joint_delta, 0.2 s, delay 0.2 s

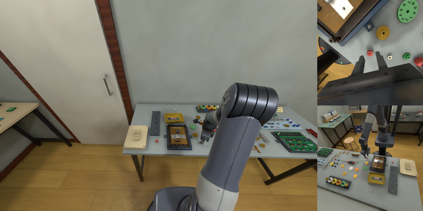R joints 21 37 99 0 43 -86, 444 -145 844, 1 0 -100, 91 -41 1, 35. Torso joints 469. Base. Camera 26 154 1505, 77 1 -64, 2 -100 0

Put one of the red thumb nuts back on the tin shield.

R500530505500466500500 B500500500
